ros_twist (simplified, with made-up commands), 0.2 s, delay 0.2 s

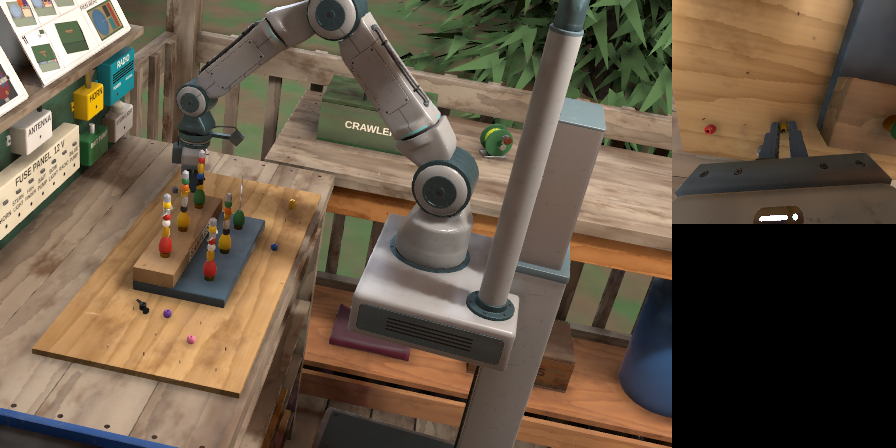R 587 -20 31, 0 0 -100, -35 94 0, 12. Base. Camera -1 1448 865, 16 -86 -48, -96 -25 14

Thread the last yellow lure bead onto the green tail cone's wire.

twist: {linear: {x: -0.084, y: 0.056, z: 0.191}, angular: {x: 0.00, y: -0.01, z: -0.28}}
gripper: {position: 0.000}
cmd_vel: {linear: {x: 0.000, y: 0.000}, angular: {z: 0.00}}
